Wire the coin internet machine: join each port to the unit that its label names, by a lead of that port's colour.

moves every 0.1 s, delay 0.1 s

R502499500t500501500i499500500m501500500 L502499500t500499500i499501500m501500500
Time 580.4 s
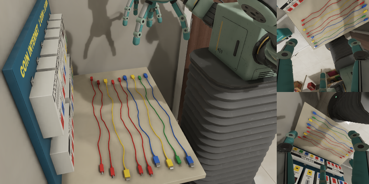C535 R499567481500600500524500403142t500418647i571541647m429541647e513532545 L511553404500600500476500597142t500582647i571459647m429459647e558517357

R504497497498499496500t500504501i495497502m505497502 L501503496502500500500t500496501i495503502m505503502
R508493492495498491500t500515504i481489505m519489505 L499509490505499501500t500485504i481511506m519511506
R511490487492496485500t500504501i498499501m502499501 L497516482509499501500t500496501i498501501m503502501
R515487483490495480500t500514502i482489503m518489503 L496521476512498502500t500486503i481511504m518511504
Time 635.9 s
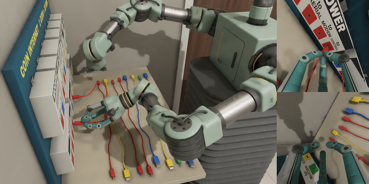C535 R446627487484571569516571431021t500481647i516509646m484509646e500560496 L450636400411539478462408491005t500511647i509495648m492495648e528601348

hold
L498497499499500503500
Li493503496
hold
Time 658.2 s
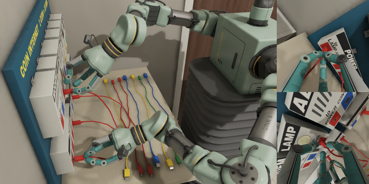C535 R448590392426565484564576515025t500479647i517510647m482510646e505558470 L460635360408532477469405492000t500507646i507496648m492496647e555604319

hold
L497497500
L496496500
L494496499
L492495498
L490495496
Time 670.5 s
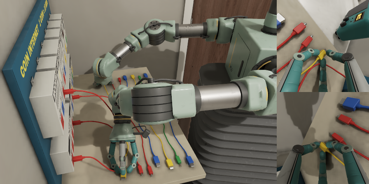C535 R450654498483571569518571431021t500482647i517509646m484508646e517585491 L485654362503571429503429429020t500518647i517492646m484492647e507574350

Rt500505500m500502501 Lt500495500i500498500m500498500
Rt500505500 Lt500495500
Rt500505500m499503500 L502502499t500495500
Rt500505500 Lt500495500
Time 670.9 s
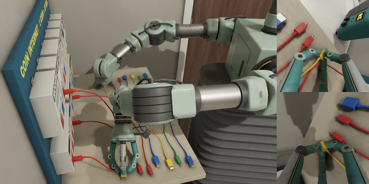C535 R450655498483571569517571432015t500488647i517507645m485506646e517586491 L485655362503571429503429429014t500512647i516494645m484494646e507574350

Rt500506500 Lt500495500
Rt500502499m501503500 Lt500497498i498498500m504498499
R502502500t500505497i496500499m507499497 Lt500494496i493501498m509501497
Ri495499499m508498497
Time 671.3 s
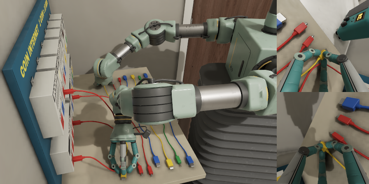C535 R450655498483571569517571432013t500492647i516508645m484506646e517586491 L485655362503571429503429429012t500509647i516494645m484494646e507574350

Rt500505497i494499498m508497497 Lt500494497i492502497m509502497
Rt500506497i493499498m508497497 Lt500493497i492502497m510502496
Ri492498497m509497496 Li491503497m511503496
R502499499t500507496i491498497m510497496 L503499500t500492496i490503496m512503495
R503490496500498500500t500508496i490497496m511496495 L509490505500502500500t500491496i489504495m513504495
R504478492500495500500t500509495i489497495m512495494 L517479512500505500500t500491495i488504494m514504494
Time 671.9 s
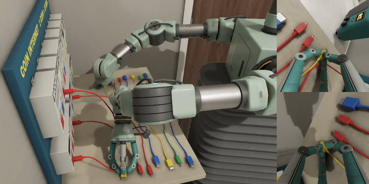C535 R450655498483571569517571432011t500492646i515507645m486506645e517586491 L485655362503570429503429430010t500507646i514494645m485495646e507574350

R504464491500490501500i488496494m513495493 L529468520499511500500t500491495i487505493m515505493e501472509
R504455492501484501500i486495493m515494492 L539461528498517500500t500491495i485506492m516506491
R504455494501480501500t500506497i485494492m516493491 L542464540498522500500i484507492m517507491
R503460493501477501500m517493491 L538471551498525500500
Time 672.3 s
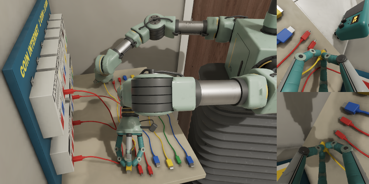C535 R451647496477570567522571433008t500496644i515507645m486506645e517579495 L491648367497570429497429430007t500503644i514494645m485495646e507567352

R502465492501476501500 L528478562497527500500e497482559
R502467492502476501500i484494492m517494491 L518482568497527500500e499487566
R502467491502476501500 L507483571497527501500e501493565
R502465491502476501500 L498482573498527501500e503497559
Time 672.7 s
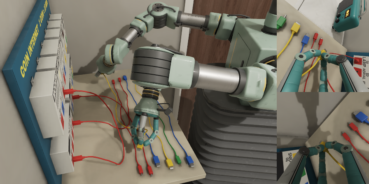C535 R451636493461569561537572442007t500496644i515507645m486505645e520570504 L500640383477568431479427435006t500503644i514494646m486495646e507559367

R502464490501476501500m517495491 L492483574498527501500
R502464490501476501500t500505497 L488483574499527501500
R502463490501475502500i484495491e515483527 L486484574499527501500
R502464491501475502500i483495491 L485484574499526501500
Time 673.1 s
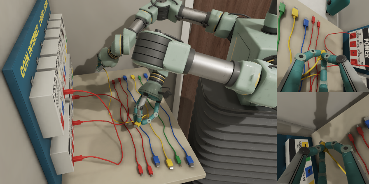C535 R450626490446568550549573453007t500496644i515507645m487505645e524563513 L498635406458567438463425445006t500503644i514494646m486495646e508558385

R502463490501475502500t500505498 L485485574499526502500e505517536
R502464490501475502500m518495491 L484486574499526502500e504522532
R502463489501475502500 L484487573499526502500e503529529
R502464489501476502500 L482489572499526502500e504530528
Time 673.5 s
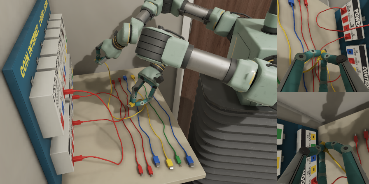C535 R450616487434566535558575468007t500496645i515507645m486505645e529558521 L492631428443565450450424458006t500503644i514494646m486495646e510560397

R501464489501476502500t500504497 L476491570499526502500e503535523
R501464489501476502500t500504498i483495491m519495490 L468494566500526503500e500549515
R500465489500475502500e512498516 L455496554500524502500e496561501
R499465488500475502500e515499520 L442498538500521502500e494567490
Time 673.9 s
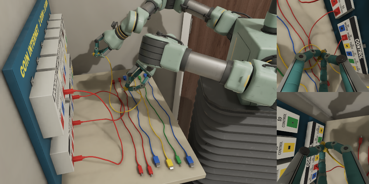C535 R450606484426565518563576484007t500496644i515507645m486506646e535556529 L485629451431564466442423473006t500503644i514494646m486495646e511569405

R495467487500475502500 L431500515500515502500
R490469486500476502500 L426503497e495549479
R483474484500477502500t500503498m519496490 L427506485
R477481484500479502500i482496491 L431508481
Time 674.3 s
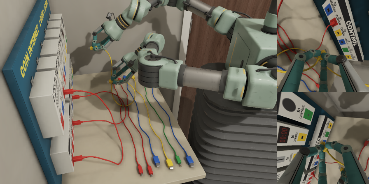C535 R449596480423564499564577500007t500496645i515507645m486506646e539555534 L467629461425563479439422484006t500503644i514494646m486495646e510586403

R471490485500483502500 L438509482
R468497486500487502500i483496491 L445509484
R468501489500492501500 L455507487
R473503491 L464505488
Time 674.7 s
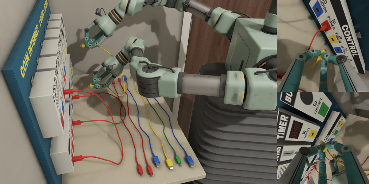C535 R441592475424563484561578512008t500496644i515508645m486506646e537557533 L447631456425563480439422485006t500503644i514494646m486495646e509591399

R482501493t500502499i482496491 L477502492
L488500494
hold
hold
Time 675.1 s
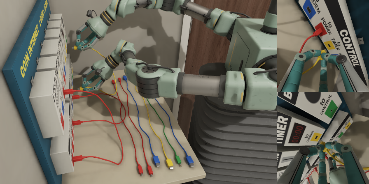C535 R433593473424562481561578515008t500496644i515508645m486506646e533559528 L438633453424562480439422485006t500503644i514494646m486495646e509591400

R501499499
hold
hold
hold
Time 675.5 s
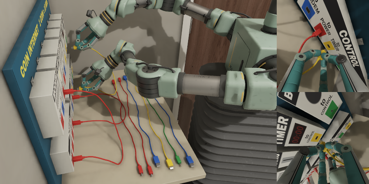C535 R433593473424562481561578515008t500496644i515508645m486506646e533560528 L437633453424562481440422485006t500503644i514494646m486495646e509591399

R501498498i482496490
R502498497 L502499497
Rm520497489 L502499496
R502498497
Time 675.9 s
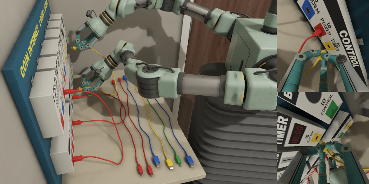C535 R433593473424562481561578514008t500496644i515508644m486506646e533560528 L437633453424562481440422485006t500503644i514494646m486495646e509591399

hold
hold
hold
R496498497500499501500 L498497498
R491497496 L494496498
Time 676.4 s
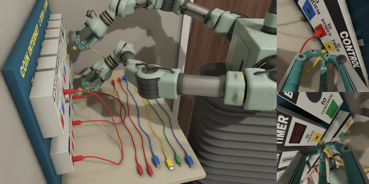C535 R433593472424562481561578515008t500496644i515508644m487506645e533559528 L437633453424562481440422485006t500503644i514494646m486495646e509592399

R488497495 L491496497501499500500
R489498495 L490497497
R491498496 L491498497
R492498497 L493498497500500500500
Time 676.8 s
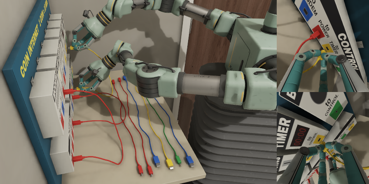C535 R430593472424562481560579515008t500496644i515508644m487506645e531560526 L434633452424563480440422484006t500503644i514494646m486495646e509591400

R493498497 L494498497
R494499497 L495498496
R494499497 L495498495
R494499497i482496491 L495499495
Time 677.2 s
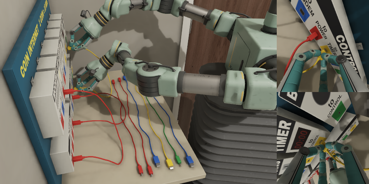C535 R427593471424562481560579515008t500497644i515508644m487507645e530561524 L432633452424563480439422484006t500503644i514494646m486495646e509591401

L495499495
hold
L497500496
hold
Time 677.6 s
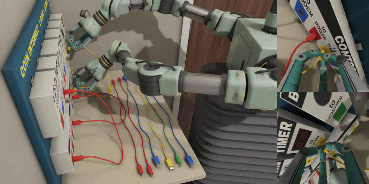C535 R427592471424562481560579515008t500497644i515509644m487508645e529561522 L432633452424563481439422485006t500502644i514493646m486494646e510591401

hold
R496501498 L497500496
R495501498 L495500495t500494496i484508490
R494501498 L494500494
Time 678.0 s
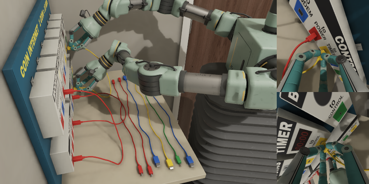C535 R427593471424562481560579515008t500498644i515509644m487508645e529561522 L432633452425563481439422484006t500502644i514493646m486494646e510591401

R493501497 L493500494
R493501497 L492500493
R492501497 L491500493
hold
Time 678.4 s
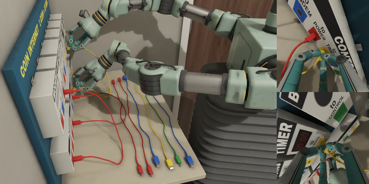C535 R426592471424562481560579515008t500498643i515510644m487509645e528561521 L431632452425563481439422485006t500502643i514493645m486494646e510591401

hold
L494501493t500496498i484508492
R494502497
Rm519493490
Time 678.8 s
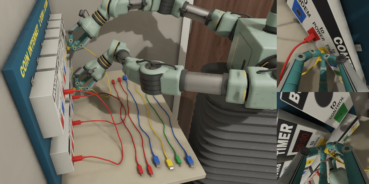C535 R426592471424562481560578515008t500498643i515510644m487509645e528561521 L430632451425563481439422484005t500501643i514493645m486494646e510590402

hold
Rt500501500i478491488m521492488 Lt500495497i481509489m520509488
R496501497t501502499i476490486m523490486 L496500495t500493496i479510487m522510486
R498500498i477491486m524490486 L497499496m522511486
R499499498 L499499497i478510487
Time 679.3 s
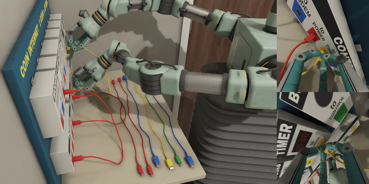C535 R426592471424562481560578515007t500499643i515510644m487509645e528562521 L430632451425563481439422484005t500501642i514494645m486494646e510590401

R500499499500500502500i482493491m518493490 L500498498500499502500t500495497i483508491m517508491
R500499499500500503500t500501500i494498498m507498498 L500498498499500503500t500498499i494503497m506503497
Rt500499500i501500500m500501500 Lt500501500i501500500m500499500
R499499499500500503500t500498500i502501500m499501500 L500499497499500503500t500502500i502499500m499499500
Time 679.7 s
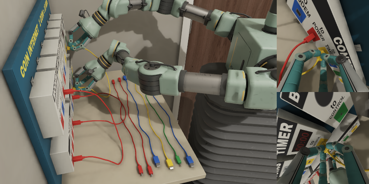C535 R426592471423561481560579515008t500498643i515510644m487509645e529561522 L430632451424562481440422484005t500501643i514493645m485494646e510590401

R499499498500500503500t500496500i502501500m498502500 Lt500504500i502499500m498499500
Rt500495500i503502500m497502500 L502499498500500502500t500505501i503498500m497498500
R503497499t500484502i508505501m492504500 Lt500516503i508494501m493494500
R504498499t500484503i507504502m493503501 Lt500516503i506495501
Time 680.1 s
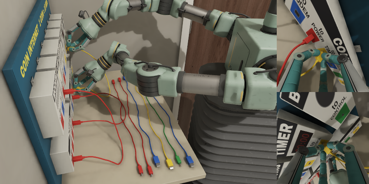C535 R425593471422559480557581515015t500495643i518511644m484511645e529562523 L429632451423560480442420485012t500505643i517492645m483493646e510591401

Rt500487502i504501501m497501501 Lt500513502i503497501m498497500
Rt500494501i499499501m501499501 Lt500507501i498500500m501500500
Rt500495502i496497501 Lt500506502
Rt500495502 Lt500506502i498501500
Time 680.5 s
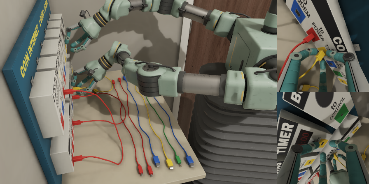C535 R426592471421559480557581515032t500480645i524514646m479513646e530562523 L430632452422560480442420485030t500519645i522488646m479488646e510591401

Rt500494502i497498500 Lt500507502
R501499499 L501499498t500508503
R504499499499500501500t500493502 L505498499499500501500t500508503
R509499500499501502500 L509499500499501502500t500508503
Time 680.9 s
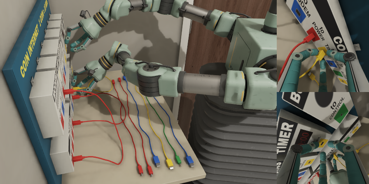C535 R426592471421559481557581515029t500480646i520512647m480512646e530562523 L430632452422560481442420485028t500520645i520489646m480489646e510591401

R515501502t500493502 L514501501499501503500t500508503
R519503503499500503500t500501501i497498500m503498500 L518504502499500503500t500499501i497501500m503501500
R519506503499500503500t500506499i496498500m504497500 L519506503499500504500t500493499i496502500
R515507502499500504500t500507499i496498500 L516506503499500505500t500491498m503502500
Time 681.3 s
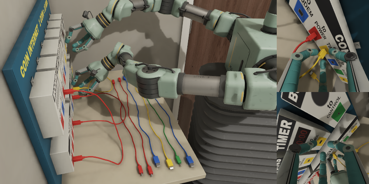C535 R429593472420557480555582514032t500474648i520511647m481512646e531562527 L433633452421558480444418486032t500526648i520489646m480489646e509592399

R510506501499500505500t500506499i496498500m504497500 L510505501499500506500t500493499i496502500m503502500
R505504500498500507500t500505500i496497500m504497500 L505505499498500508500t500494500i496502501m503502501
R502503498498500510500t500505500i496497500m504498500 L502503498498500510500t500495500i496502500m504502500
R501502498497500511500t500505500i496497500m504498500e503518508 L502502498497500511500t500495500i496503500m504502500
